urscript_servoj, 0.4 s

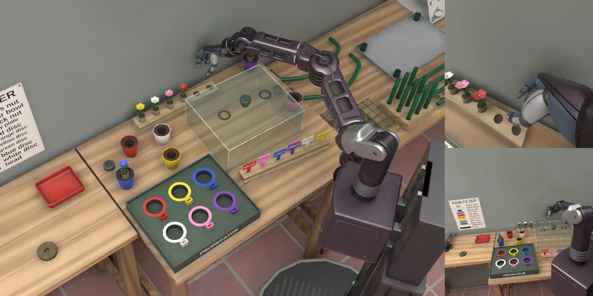R joints 106 61 -113 58 -73 42 -147, 628 -446 119, 24 39 -89, 85 -53 0, 19, tips 13 17 104, 12 61 105, 6 37 62, -8 34 55, -18 33 50. Torso joints 516. Base. Camera 173 850 1511, 17 -58 -80, -95 -32 3
servoj([1.8527, 1.0646, -1.9807, 1.0068, -1.2782, 0.7262, -2.5596])
rq_move(196)
set_thumb([0.013, 0.017, 0.104])
set_index([0.012, 0.061, 0.105])
set_middle([0.006, 0.037, 0.062])
set_ring([-0.008, 0.034, 0.055])
set_little([-0.018, 0.033, 0.050])
set_torso([0.516])
set_base([0.000, 0.000, 0.0000])

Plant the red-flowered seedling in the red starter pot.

servoj([1.7485, 0.9188, -1.9312, 0.8989, -1.1941, 0.6886, -2.6417])
set_middle([0.006, 0.037, 0.063])
set_ring([-0.008, 0.034, 0.056])
set_base([0.000, 0.000, 0.0003])
